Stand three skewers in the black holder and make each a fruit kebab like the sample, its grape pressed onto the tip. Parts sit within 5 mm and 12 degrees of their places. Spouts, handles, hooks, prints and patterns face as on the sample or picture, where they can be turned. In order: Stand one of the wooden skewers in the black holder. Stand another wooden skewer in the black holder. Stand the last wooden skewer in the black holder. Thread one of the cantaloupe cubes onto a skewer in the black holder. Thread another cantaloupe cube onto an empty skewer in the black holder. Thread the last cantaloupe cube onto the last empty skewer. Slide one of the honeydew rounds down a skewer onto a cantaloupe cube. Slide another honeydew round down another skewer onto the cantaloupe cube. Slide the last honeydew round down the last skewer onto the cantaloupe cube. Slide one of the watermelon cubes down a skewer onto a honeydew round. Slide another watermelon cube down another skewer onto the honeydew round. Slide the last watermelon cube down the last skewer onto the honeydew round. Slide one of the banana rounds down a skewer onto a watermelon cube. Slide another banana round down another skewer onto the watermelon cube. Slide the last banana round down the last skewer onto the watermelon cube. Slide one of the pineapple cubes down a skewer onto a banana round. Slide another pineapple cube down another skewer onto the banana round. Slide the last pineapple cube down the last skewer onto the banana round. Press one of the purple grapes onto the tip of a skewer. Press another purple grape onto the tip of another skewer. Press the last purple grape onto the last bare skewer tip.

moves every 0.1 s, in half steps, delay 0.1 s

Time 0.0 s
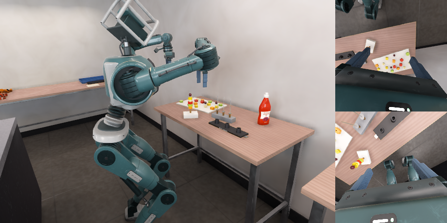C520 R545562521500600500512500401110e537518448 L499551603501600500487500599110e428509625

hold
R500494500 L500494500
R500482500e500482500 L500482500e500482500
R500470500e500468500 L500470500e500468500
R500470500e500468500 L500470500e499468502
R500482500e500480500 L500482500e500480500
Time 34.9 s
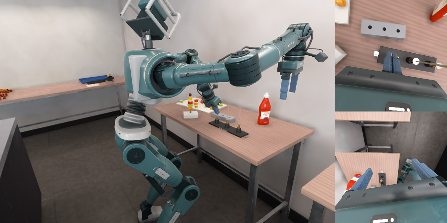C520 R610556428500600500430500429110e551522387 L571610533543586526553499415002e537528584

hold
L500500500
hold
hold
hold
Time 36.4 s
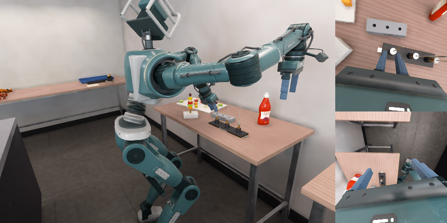C520 R611556428499600500430500429110e551522387 L565604533543587526553499415024e536524586

L497506575499494504500
L518512589499492504500
L532516598499490504500
L540520599497490503500e452502558
L542522597497490503500e459502545
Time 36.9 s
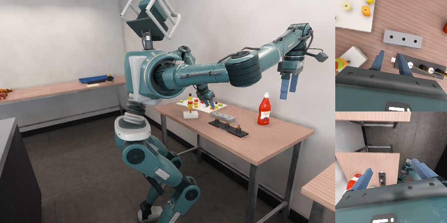C520 R611556428500600500430500429110e551522388 L565606554539588527559499419038e525523602

L536524597499488504500
L528528601497488503500
L525530600497490503500e453532543
L522528596497492503500e455532537
L519526581
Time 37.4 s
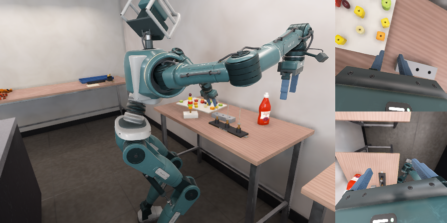C520 R611556428500600500430500429110e551522387 L575613581533590528567499426038e513527614

L514522562500498500500
L508516539
L504510518
L502504505
hold
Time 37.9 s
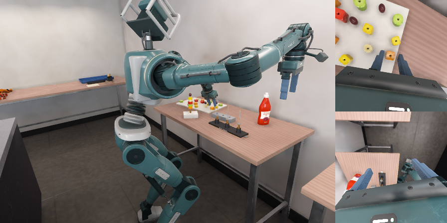C520 R611556428500600500430500429110e551522388 L578618596531591528569499427038e507531618

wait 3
L500502500
L498506499500502500500
L498510499500504500500
L500516500500506500500
L500520500
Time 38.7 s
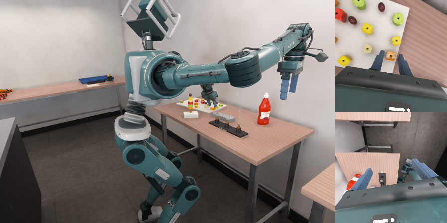C520 R611556428500600500430500429110e551522388 L578619596532591528567499426038e507531618

L501522498
L501516498
L500508500
hold
L500502500
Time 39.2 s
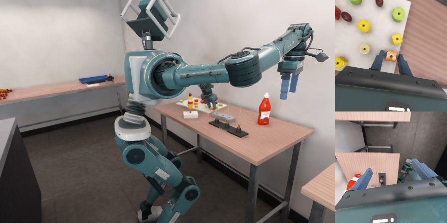C520 R611556428499600500430500429110e551522388 L578624596532591527566499425038e508534618

L500502500500500500497
L500500500
L500500500500500500497
hold
L500500500500500500497
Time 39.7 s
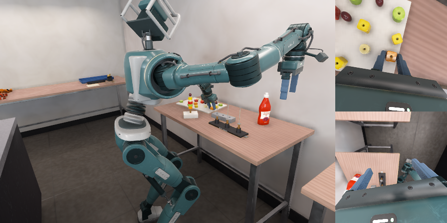C520 R611556428500600500430500429110e551522388 L578624596532591527566499425032e508534618

hold
L500500500500500500497
hold
L500500500500500500497
hold
hold
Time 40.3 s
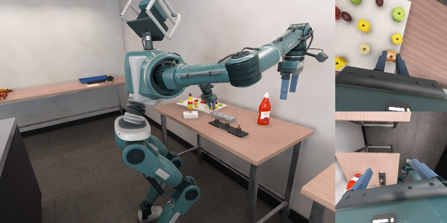C520 R611556428500600500430500429110e551522388 L578624596532591527566499425025e508534618

hold
L500494500
L500488500
L501480496e500484500
L503472486
L502466465
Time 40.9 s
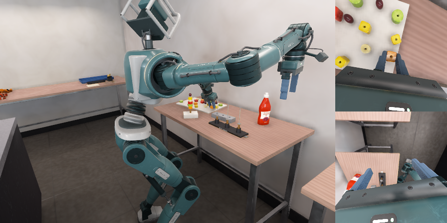C520 R611556428500600500430500429110e551522388 L578621595532591527566499425025e508532618

L503462444
L507452426500502500500
L507446412500504500500e539472467
L507446405500506500500e543468460
L507448407502506501500e545472454
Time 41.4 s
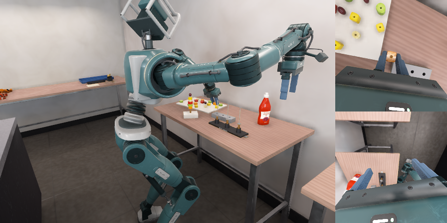C520 R611556428499600500430500429110e551522387 L579608576533591526564499424025e515527613

L505450406500506500500e545474450
L506450405500506500500
L508448403500506500500
L509450406500506500500
L507454412500506500500
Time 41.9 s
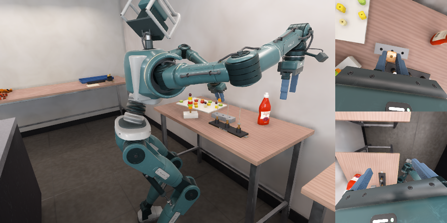C520 R611556428500600500430500429110e551522388 L581594550534590525560499420025e527520599

L507456413500504500500
L506462409500506500500e530478432
L506468403500506500500e531484424
L506476396500506500500e529490417
L508486393
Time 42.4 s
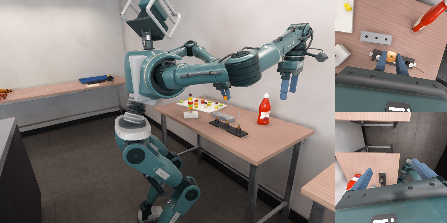C520 R611556428499600500430500429110e551522388 L583583524535591523556500417025e536515581

L507494394498504499500
L506498398498504499500
L507502413
L505502432500502500500
L502500458
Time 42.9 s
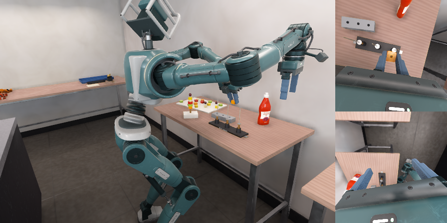C520 R611556428500600500430500429110e551522388 L585582497535591522553500415025e542516556

L500500481
L502500494
hold
hold
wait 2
L504500501
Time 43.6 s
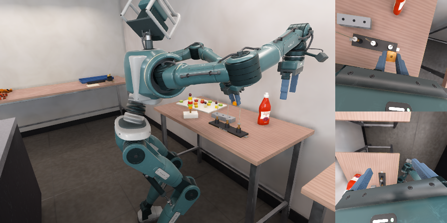C520 R611556428500600500430500429110e551522388 L585582493536591522553500415025e542517551

L509500505
L523502514
L533504520
L531508519
L523510512
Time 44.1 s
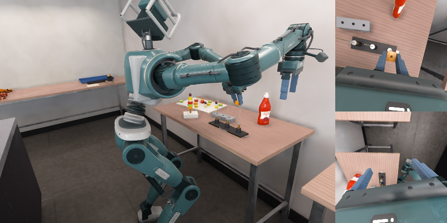C520 R611556428500600500430500429110e551522388 L590583496536591522553500415025e542518552

L513514506
L504516501
L500518500
L500518500
L500514500
